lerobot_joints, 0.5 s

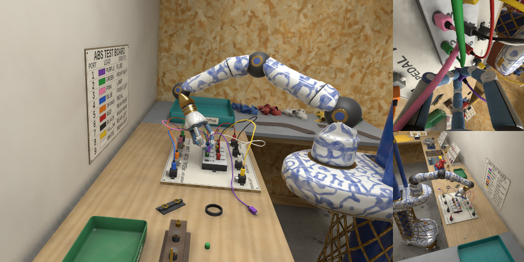R joints 33 63 23 62 -6 94 -153, 499 -123 97, -48 39 -78, -59 51 62, 6, tips 0 -7 144, 13 5 145, -11 4 146. Torso joints 597. Base. Camera 534 955 516, 1 -95 -31, -100 -4 8
{"j1.pos": 33.0, "j2.pos": 62.9, "j3.pos": 23.1, "j4.pos": 62.1, "j5.pos": -5.9, "j6.pos": 93.8, "j7.pos": -153.4, "grip.pos": 4, "thumb_x.pos": 0.0, "thumb_y.pos": -6.8, "thumb_z.pos": 143.6, "index_x.pos": 13.0, "index_y.pos": 4.8, "index_z.pos": 145.4, "middle_x.pos": -11.4, "middle_y.pos": 4.4, "middle_z.pos": 145.6, "t1.pos": 596.8, "forward.pos": 0.0, "left.pos": 0.0, "turn_left.pos": 0.0}

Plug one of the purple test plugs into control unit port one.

{"j1.pos": 32.9, "j2.pos": 64.4, "j3.pos": 22.9, "j4.pos": 62.2, "j5.pos": -6.4, "j6.pos": 92.0, "j7.pos": -153.6, "grip.pos": 10, "thumb_x.pos": 0.0, "thumb_y.pos": 9.2, "thumb_z.pos": 133.6, "index_x.pos": -15.0, "index_y.pos": -8.2, "index_z.pos": 125.5, "middle_x.pos": 16.6, "middle_y.pos": -9.6, "middle_z.pos": 124.6, "t1.pos": 596.8, "forward.pos": 0.0, "left.pos": 0.1, "turn_left.pos": 0.0}
